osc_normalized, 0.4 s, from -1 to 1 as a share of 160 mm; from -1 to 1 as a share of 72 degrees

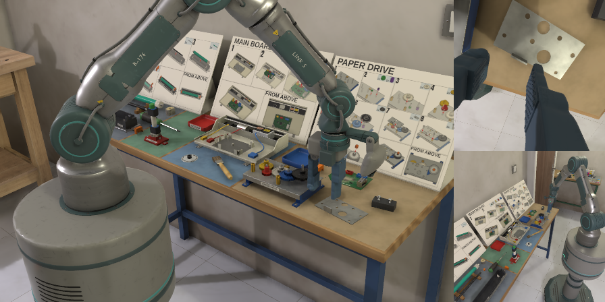R 261 -518 67, 5 -2 -100, -32 -95 0, 45. Base. Camera -819 -651 741, 83 31 -46, 32 -94 -6

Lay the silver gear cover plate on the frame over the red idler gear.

[-0.019, -0.021, -0.013, 0.012, 0.028, -0.141, 0.00, 0.000, 0.000, 0.000]
